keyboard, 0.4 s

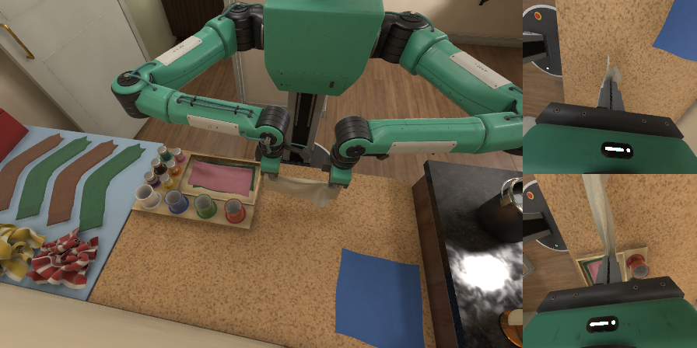R 14 631 391, 0 100 -1, -18 -1 -98, 2. L 190 631 355, 0 100 0, -18 0 -98, 2. Base. Camera 817, -2 85 53, 100 3 0

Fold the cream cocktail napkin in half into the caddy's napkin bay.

R> a67 f1 w7 x2 L> a67 w8 x1
